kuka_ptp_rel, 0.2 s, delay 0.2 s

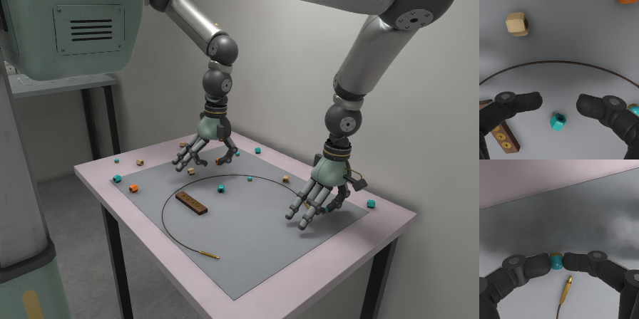R joints 82 41 -122 90 -55 -3 -31, 485 -280 15, -7 1 -100, -98 17 7, 8, tips 0 -16 128, 23 91 138, 0 10 130, -23 91 138. L joints 81 13 -116 102 -65 -10 -22, 390 40 49, -7 2 -100, 94 -33 -8, 29, tips 0 25 129, 23 -101 131, 0 -22 130, -23 -101 131. Torso joints 890. Base. Camera -137 -668 487, 60 67 -43, 75 -66 2

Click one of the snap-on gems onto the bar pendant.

R: PTP_REL {A1 -1.09, A2 -2.56, A3 1.41, A4 5.75, A5 -1.73, A6 -3.38, A7 6.32}
R: GRIP(0.0)
R: SET_index({index_x 0.0, index_y -2.1, index_z 0.0})
R: SET_middle({middle_x 0.0, middle_y -1.1, middle_z -0.1})
R: SET_ring({ring_x 0.0, ring_y -2.1, ring_z 0.0})
L: PTP_REL {A1 1.78, A2 0.29, A3 -2.42, A4 -7.72, A5 1.79, A6 5.02, A7 -16.25}
L: GRIP(29.0)
